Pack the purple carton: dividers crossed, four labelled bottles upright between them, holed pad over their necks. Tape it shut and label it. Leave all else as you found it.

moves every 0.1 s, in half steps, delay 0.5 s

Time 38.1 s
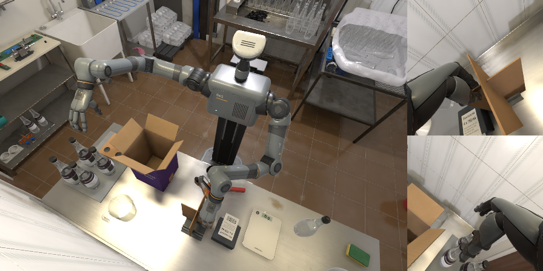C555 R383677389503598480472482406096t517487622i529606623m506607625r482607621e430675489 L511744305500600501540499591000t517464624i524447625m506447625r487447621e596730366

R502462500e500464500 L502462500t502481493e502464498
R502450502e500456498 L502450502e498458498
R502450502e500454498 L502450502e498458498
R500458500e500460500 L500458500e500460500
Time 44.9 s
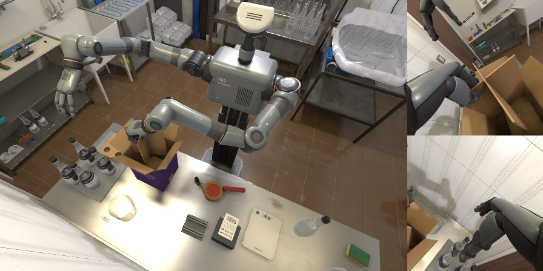C555 R383653389503598480472482406096t517487622i529606623m506607625r482607621e430650489 L439685372494600503598507480000t517462623i524447625m506448624r487450621e552659357

L500584500
L500580500500504500500
L498570502500510500500
L496560502500514502500
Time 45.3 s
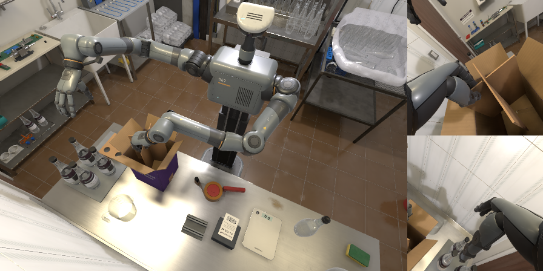C555 R383653389503598480472482406096t517487622i529606623m506607625r482607621e430650489 L439704372494600503598507479000t517462623i524447625m506448624r487450621e553668358

L496552502500516502500e487506513
L494550504500520500500e479492515
L494550502500524500500e469486520
L494548502500524500500e464486528
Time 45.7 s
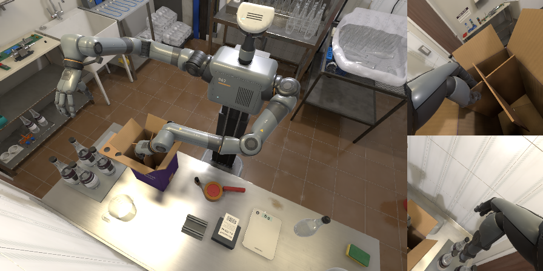C555 R383652389503598480472482406096t517487622i529606623m506607625r482607621e430650489 L438722373494600503597506476000t517462623i524447625m506448624r487450621e554676361

L494542502500520500500e464488532
L496534502500516500500e466490534
L498528502498510500500e474494529
L500522502498506500500t501487495i499511496m500501500r500503498e481496521
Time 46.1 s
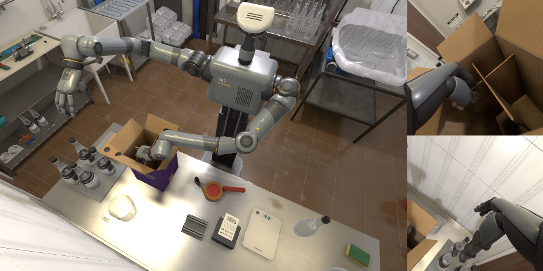C555 R383653389503598481472482406096t517487622i529606623m506607625r482607621e430650489 L437734373494600504593507463000t517462623i524447625m506448624r487450621e551677365

L500512502t500495499i500504499r500501499e489498511
L500504500t500501500i500499500m500499500r500499500e498500506
Lt500501500i500498500m500498500
Lt500501500i500495501m500497500r500498500
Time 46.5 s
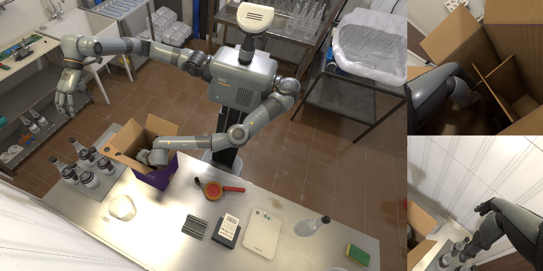C555 R383653389503598480472482406096t517487622i529606623m506607625r482607621e430650489 L436743373495600505587507451000t517462623i524447625m506448624r487450621e543675372

Lt500501499i500495500m500497500r500497500
Lt500504499i501490500m500493500r499492500
Lt500510499i502483498m500490500r499488500
Lt500509500i501488499m500491500r499488500
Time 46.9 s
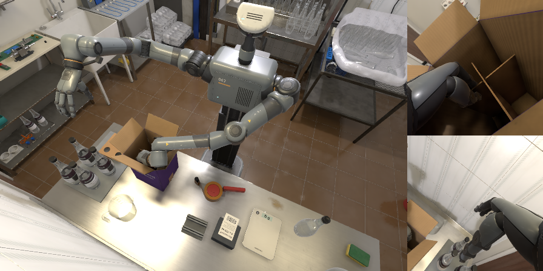C555 R383652389503598480472482406096t517487622i529606623m506607625r482607621e430650489 L436745373495600505586507449000t517464624i524447626m506447625r487449621e540674375

Lt500504501i501493499
Lt500499501i500500501
Li500502500
hold
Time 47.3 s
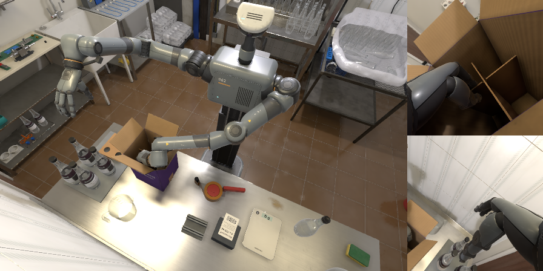C555 R383653389503598480472482406096t517487622i529606623m506607625r482607621e430650489 L436745373495600505586507449008t517467623i524443626m506442624r487444621e540674375

hold
R496516498502502500500t500502501i500498501m500497500r500497500 L502482500e507488484
R492534496502506502500t500508502i499492501m500492500r501492500 L502464500e512480471
R486558493504510502500t500511501i499489501m500488500r501488500 L500448500e516474469
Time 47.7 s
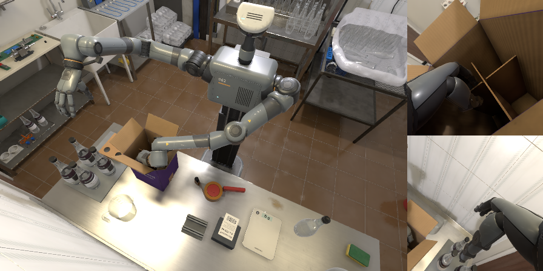C555 R383653389503598480472482406096t517487622i529606623m506607625r482607621e430650489 L436745373495600505586507449022t517473624i525433625m506435625r486434621e540674375

R481578491506514502500t500510501i499489500m500488500r501488500 L502438500500498500500e516472465
R477590489506514502500t500512500i499489500m500488500r501488500 L502422500500492500500e523460457
R477596489506514502500t500512500i499488500m500488500r501488500 L504412500502488500500
R475596486506514504500t500512500i499487500m500488500r501488500 L506404498502486500500
R475596486506512504500t500512500i499489500m500488500r501489500 L506398498500484500500
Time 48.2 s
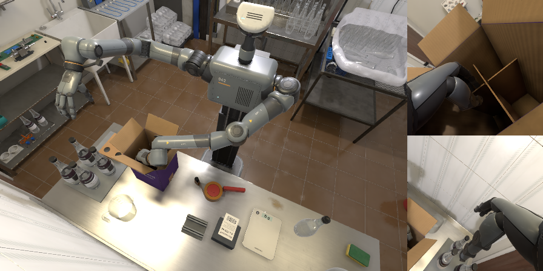C555 R382656389502598481470483406096t517490623i529603624m506604625r482603621e430651489 L436741373495600504586507449020t517472624i525435625m506435625r486434621e542672372

R473596486504510502500t500504500i500498500m500499500r500495500 L506396498500484500500e518442473
R471594486502508502500t501516498i499493499m500496499r500496500 L508396498500484500500e519440477
R471590486502506502500t500501500i500498500m500497500 L522402493500482500500e534440472
R475582484500504502500t500502500m500498500 L541414484502484502500e552450463
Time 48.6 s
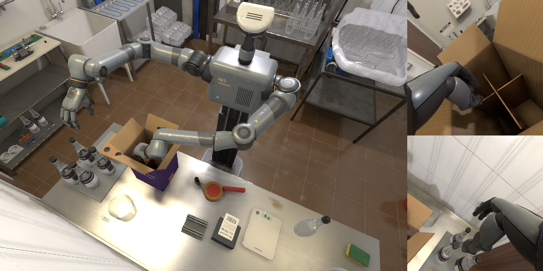C555 R377675387499599486461487409068t517504624i527588625m506589625r484588621e430653490 L436725373495600504588507454020t517472624i525435625m506435625r486434621e547664363

R483560487t500512498i499492499m500494499 L566442472502486502500e575466456
R490538491500502502500t499499500i500501500m500499500 L586470463502490504500e593482453
R496516496i500501500 L597492460502494504500e601498458
L601504458502494504500
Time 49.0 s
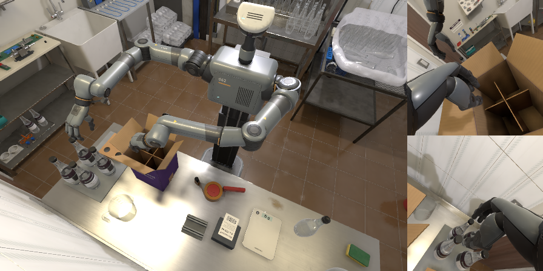C555 R371697384496599490454490412049t517515624i526579625m506581625r485579621e429654487 L438702373494600503593507465020t517472624i525435625m506435625r486434621e551652356

L601508460500496504500
L599510460500496504500
L597510460502496502500
L597510458502496502500e602498502
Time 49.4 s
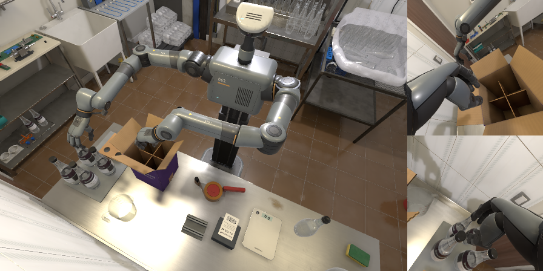C555 R366711382495599491452490413032t517525623i526572624m506575624r485577621e428660483 L450689368491600503596509475020t517472624i525435625m506435625r486434621e567643347

L597510458500496504500
L599510458500494504500
L599508460
L597510460502496502500
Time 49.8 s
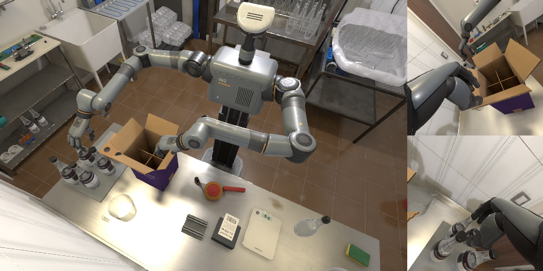C555 R366711381495599491452489413043t516517623i526576624m506577624r485577621e428660483 L472690359487599503597513479020t517472624i525435625m506435625r486434621e590645341

L597510460502496504500e592490539
L597510458500496504500e586484545
L595510457500494504500e579478551
L597510460502494504500
